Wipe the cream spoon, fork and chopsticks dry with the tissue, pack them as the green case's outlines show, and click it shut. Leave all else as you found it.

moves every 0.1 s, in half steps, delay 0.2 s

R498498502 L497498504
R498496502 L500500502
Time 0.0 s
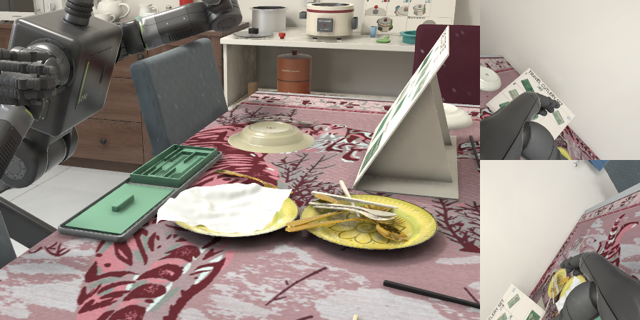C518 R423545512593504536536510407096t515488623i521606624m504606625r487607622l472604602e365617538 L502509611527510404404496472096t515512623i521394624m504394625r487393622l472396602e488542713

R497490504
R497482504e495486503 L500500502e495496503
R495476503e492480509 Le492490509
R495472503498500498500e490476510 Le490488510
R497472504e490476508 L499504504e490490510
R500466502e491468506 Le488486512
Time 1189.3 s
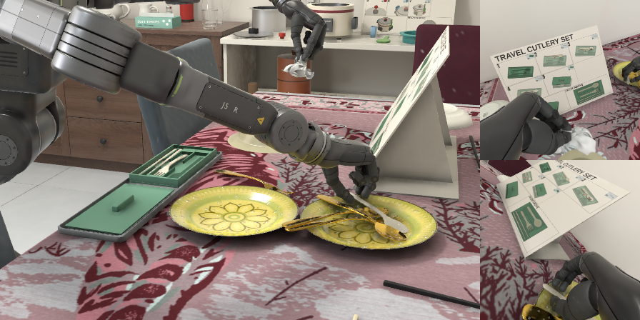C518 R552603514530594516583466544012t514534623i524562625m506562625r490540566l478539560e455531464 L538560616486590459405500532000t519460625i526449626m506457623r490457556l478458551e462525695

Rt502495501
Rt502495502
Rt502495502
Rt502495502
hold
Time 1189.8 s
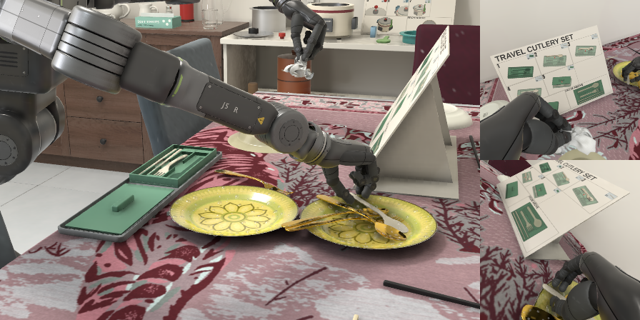C518 R552603514530594516583466544013t515534624i524562625m506562625r490540566l478539560e455531464 L538560616486590459405500532000t519460625i526449626m506457623r490457556l478458551e462525695

Rt502494501
hold
hold
R496504501
hold
Rt501494501
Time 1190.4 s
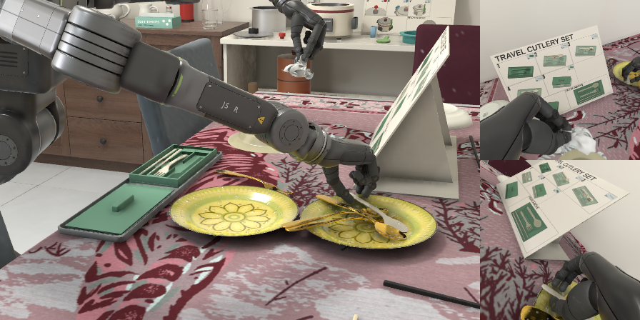C518 R552603514530594516583466544014t515533624i524562625m506562625r490540566l478539560e455531464 L538560616486590459405500532000t519460625i526449626m506457623r490457556l478458551e462525695

hold
hold
hold
hold
hold
hold
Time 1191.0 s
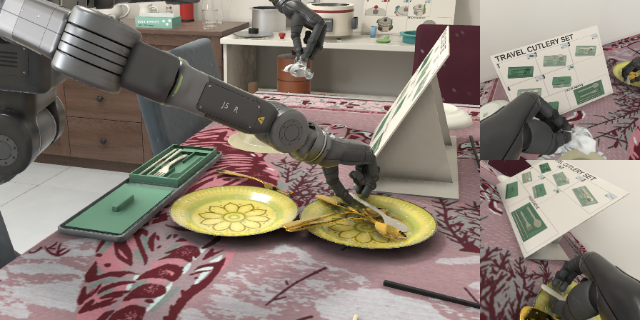C518 R552603514530594516583466544015t515531624i524562625m506562625r490540566l478539560e455531464 L538560616486590459405500532000t519460625i526449626m506457623r490457556l478458551e462525695

hold
Rt501496501
Rt501496501
Rt501496501
Rt501497501
Rt501497501
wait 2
Rt501497501
hold
Rt501498501
hold
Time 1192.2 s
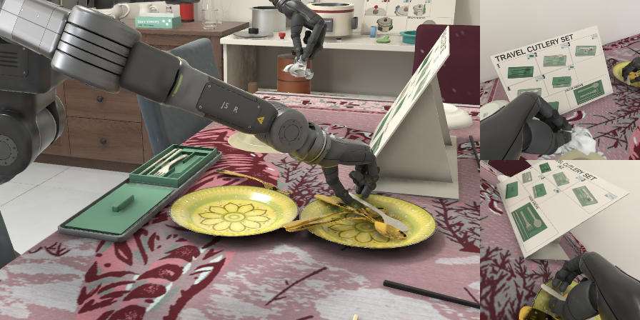C518 R552603514530594516583466544015t515531625i524562625m506562625r490540566l478539560e455531464 L538560616486590459405500532000t519460625i526449626m506457623r490457556l478458551e462525695

Rt501498501
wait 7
Rt501498500
hold
hold
Rt500498500
hold
hold
hold
hold
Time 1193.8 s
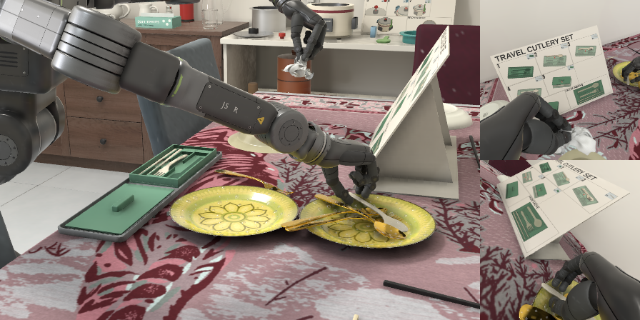C518 R552603514530594516583466544014t515532624i524562625m506562625r490540566l478539560e455531464 L538560616486590459405500532000t519460625i526449626m506457623r490457556l478458551e462525695

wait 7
R498504502
R498506502t500497500
Rt500497501
hold
hold
Rt501496501
hold
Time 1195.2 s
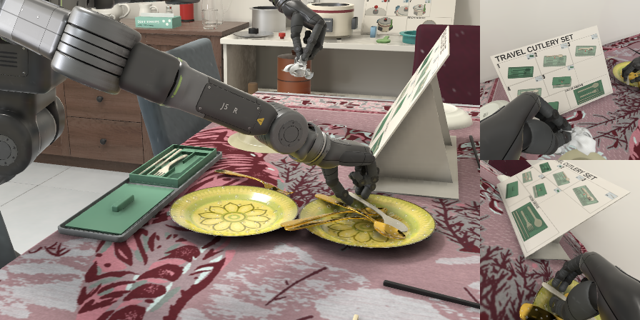C518 R552603514530594516583466544014t515532624i524562625m506562625r490540566l478539560e455532464 L538560616486590459405500532000t519460625i526449626m506457623r490457556l478458551e462525694

hold
hold
hold
Rt501496501
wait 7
Rt501495501
hold
hold
hold
hold
hold
Rt501496502
hold
hold
Rt501495501
hold
R498506500500500502500
R498504500497500508500
R500502502494500511500
R500498502492500513500
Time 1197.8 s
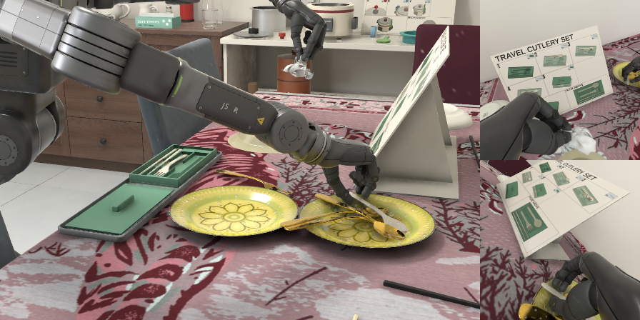C518 R552603514529594516584467544014t515532625i524562625m506562625r490540566l478539560e455532465 L538560616486590459405500532000t519460625i526449626m506457623r490457556l478458551e462525695

R500496500492500513500
R500496500494500511500
R500498502497500508500
Rt500499499
Rt500500499
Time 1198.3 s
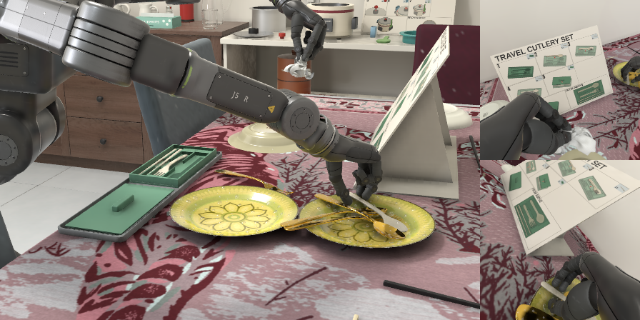C518 R552603514519598510587479545018t515529626i524562625m506562625r490540566l478539560e458530467 L538560616486590459405500532000t519460625i526449626m506457623r490457556l478458551e462525695

Rt500501499
Rt500503499
Rt500503500
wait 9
Rt499505500i500496500m500496500
hold
Rt500505500i500496500m500496500
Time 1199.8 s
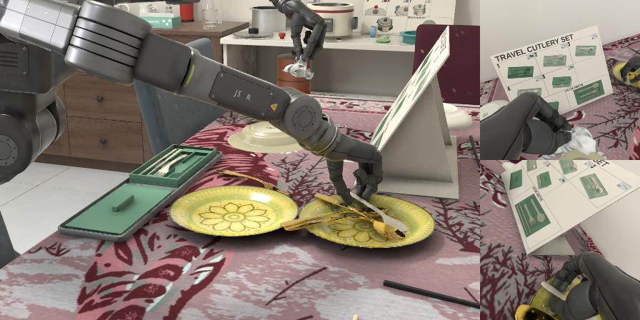C518 R552603514518598510587479545013t515532625i524561625m506561625r490540566l478539560e458530467 L538560616486590459405500532000t519460625i526449626m506457623r490457556l478458551e462525695

Rt500506500i500495500m500495500
Rt500503499i500499500m500499500
Rt501508497i499497499m500497498r500500498l501500498
Rr500500497l501500497
Rt501510497i499494498m500495498
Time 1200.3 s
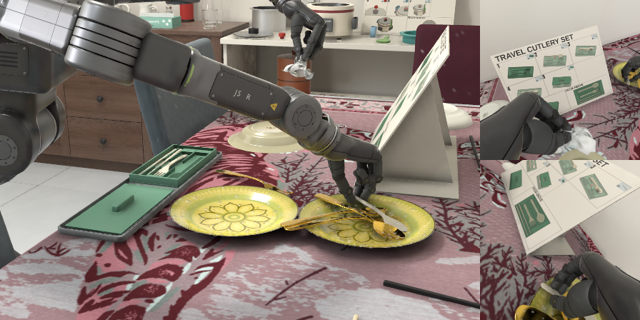C518 R552603514518598510587479545006t515537625i524558626m506558625r490540566l479539560e458529467 L538560616486590459405500532000t519460625i526449626m506457623r490457556l478458551e462525695

Rt501508498r500500498l500500498
Rr500501498l500501498
hold
hold
hold
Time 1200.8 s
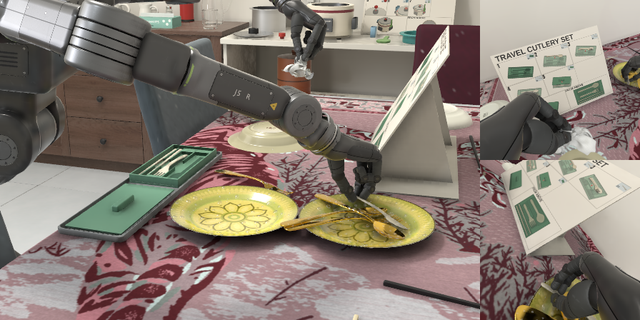C518 R552603514518598510587479545003t515538624i524556625m507556625r490541562l479540556e458529467 L538560616486590459405500532000t519460625i526449626m506457623r490457556l478458551e462525695

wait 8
R498496502
R497494504
R499490506
R499486508t501508498m499495498r500500499l500500499
R497482508
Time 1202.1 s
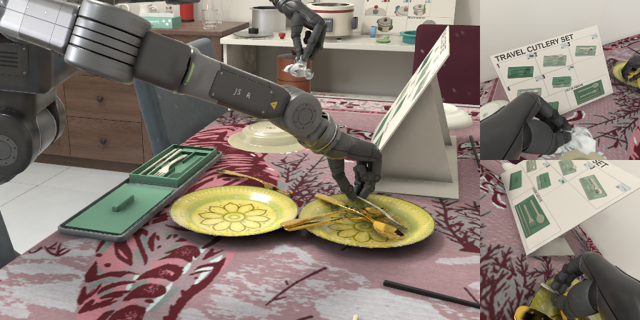C518 R552602514518598510587479545001t515540624i524555625m507556625r490541562l479540556e458529467 L538560616486590459405500532000t519460625i526449626m506457623r490457556l478458551e462525695

R497478508t501507498i499496499m499495498r500501498l500500498
R497474508t501508497
R495468507t501510496i499494498r499501498l500501498e500476498
R492460509t501511496m500495498r499501498
R490452508t501512495i499493497m500494497
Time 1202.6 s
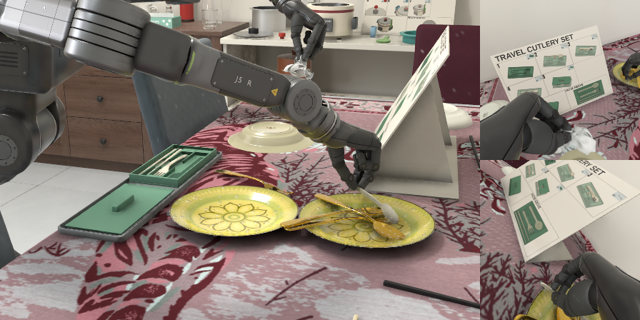C518 R552597516518598510587479545000t515542624i523554625m506554624r490542559l478540554e458525467 L538560616486590459405500532000t519460625i526449626m506457623r490457556l478458551e462525695

R488448510t501513495r500501498l500500499
R488452510m500493497
R493470507
Rr500500499l500501499
hold
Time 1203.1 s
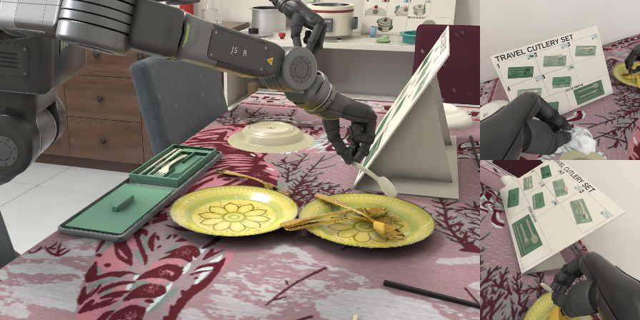C518 R550586518518598510587479545000t515542623i524554625m507553624r490543557l478541552e456519465 L538560616486590459405500532000t519460625i526449626m506457623r490457556l478458551e462525695

R498498500
hold
hold
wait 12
R459488515500488500500
R422480529500476500500e461488469
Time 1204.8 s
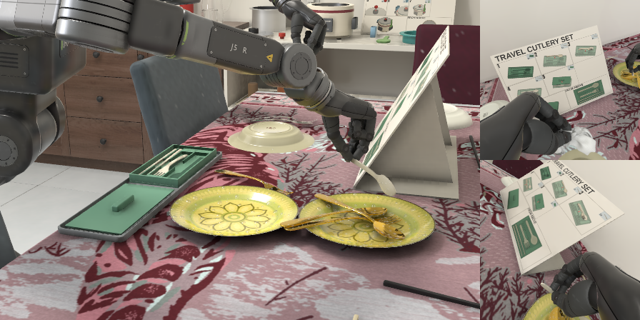C518 R550586518518598510587479545000t515542623i524554624m507553625r490543556l478542551e456519465 L538560616486590459405500532000t519460625i526449626m506457623r490457556l478458551e462525695

R419478530500470500500m499493496r500501499
R438484528498468500500
R451492526496466501500
R456494529491464503500
R458494533489462504500
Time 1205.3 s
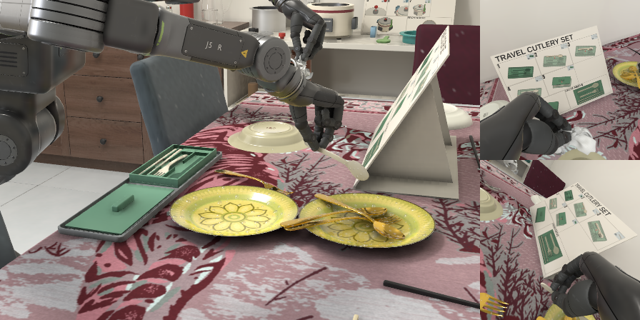C518 R533582525515598512573481566000t515542623i524554624m507552624r490543556l478542551e448519459 L538560616486590459405500532000t519460625i526449626m506457623r490457556l478458551e462525695

R459494535489460504500t502512495m499496498
R464496532491462503500
R470498531491462503500
R477500526491462503500e523498518
R479500525489462502500e527498521
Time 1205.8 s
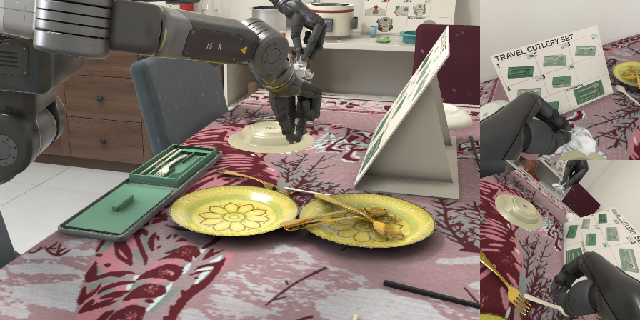C518 R524582533509599507546489588000t515545622i524552624m506552623r490543556l478542551e451521460 L538560616486590459405500532000t519460625i526449626m506457623r490457556l478458551e462525695

R482498523489462502500e528502523
R484500523489462504500t501504499i499499500m500499500r500501498l500501498e530504526
R486500522489464502500t500499501i500501501m500502501r500500499l501500499
R488502522490464498500r500499502l501499501
R490500523491464496500r500498504l501498503
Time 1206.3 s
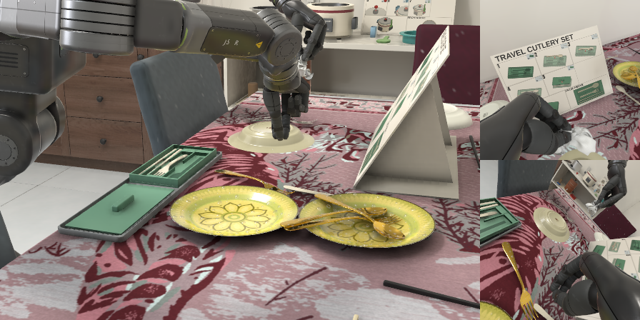C518 R519582539506600500513499599000t515544623i523553625m506552624r490544555l478543550e458521466 L538560616486590459405500532000t519460625i526449626m506457623r490457556l478458551e462525695

R492502521489462494500i500499500m500499500r500498504l501499504
R494502521489464492500
R496504522489464492500t500501499r500500502l500500502e525494531
R500504522489464492500t500502499i499499499r500500501
R501502518491468492500l500499501
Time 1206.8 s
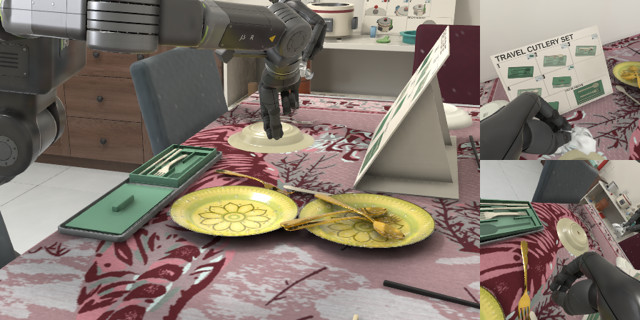C518 R518583544512599494480508598000t515543624i524553625m506553624r490541560l479541554e464521473 L538560616486590459405500532000t519460625i526449626m506457623r490457556l478458551e462525695

R500502510i500499500
hold
hold
R498498500500500500500
R498498500
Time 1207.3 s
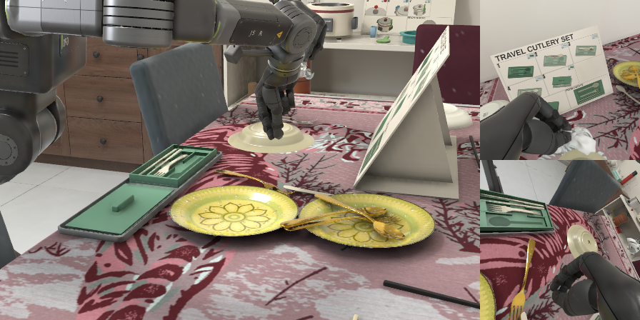C518 R519584547516598492467513593000t515544623i524553625m506553624r490541560l478540555e467521477 L538560616486590459405500532000t519460625i526449626m506457623r490457556l478458551e462525695

hold
hold
L498498500
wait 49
Rt500496502i500507502m500497497
Rt500481504i500521504m499489485r500500501
Rt498462503i496539502m499487467r500500502l501500501
Rt500458500i494539498m500492460l501499502
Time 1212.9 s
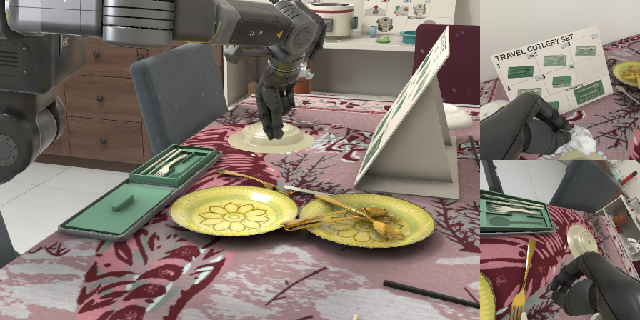C518 R519584547516598492467513593001t515538625i524561628m506549620r490541560l478540555e467521477 L538560616486590459405500532000t519460625i526449626m506457623r490457556l478458551e462525695

Rt501464497i495529496m501501467r500500502l500499504
Rt501477496i494517495r500500502
Rr500500502l500500502
Rm500501498r500500502
Rt500498499
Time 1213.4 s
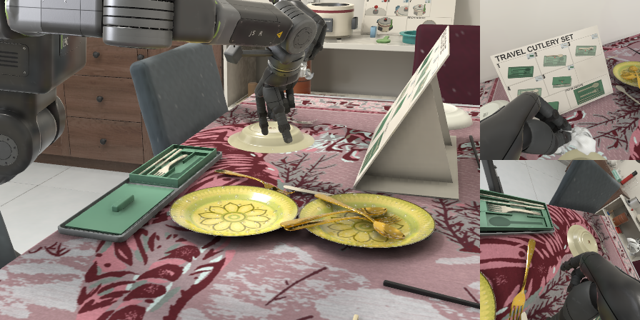C518 R519584547516598492467513593069t515490624i516604624m506543575r490541564l478539559e467521477 L538560616486590459405500532000t519460625i526449626m506457623r490457556l478458551e462525695

Rr500499501
R501498496502504500500t500502501i500490502r500499501
R515502486506516503500t500508501i500485502
R529506477511528508500t500513501i500483496
R536510470515534509500t500513499i500488491
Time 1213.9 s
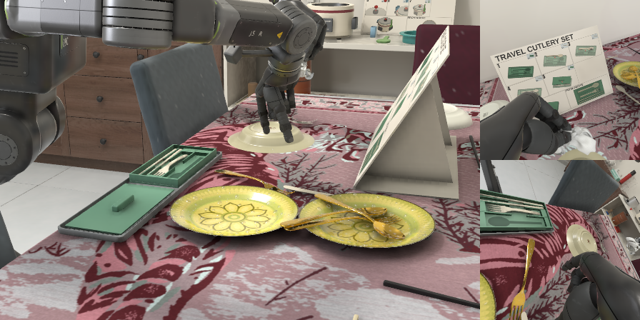C518 R520584546515599493471511595064t515491624i515597625m506543575r490540566l479539559e467522477 L538560616486590459405500532000t519460625i526449626m506457623r490457556l478458551e462525695

R538508470515534509500t500512494i501489484
R538510470515536509500t500512487i501489487
R537510472513534508500t500511484i501489491
R536516472513534508500t501510488i501490497e500514500
R533518473511534508500t501512494i501490500
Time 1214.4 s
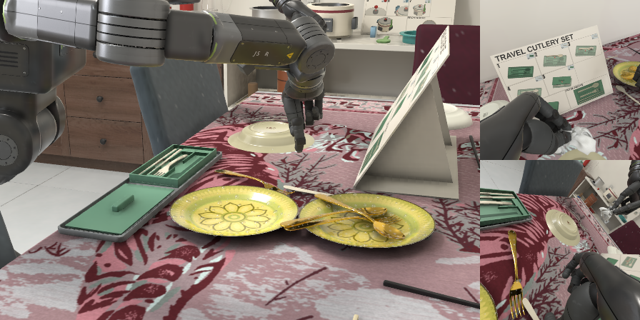C518 R530588539505600502502497600032t516512613i516575608m506543575r490540566l479539559e465527475 L538560616486590459405500532000t519460625i526449626m506457623r490457556l478458551e462525695

R531526475505528507500t501511498i500495500
R530530481499520504500t501511499i500495500
R529534487496512501500t500499499i500498499m500500499
R527538487492510501500t500499499i501495498m501500498r500500498l500500499
R527542487492510501500t500497500i500499500m500501500r500500501l500500501
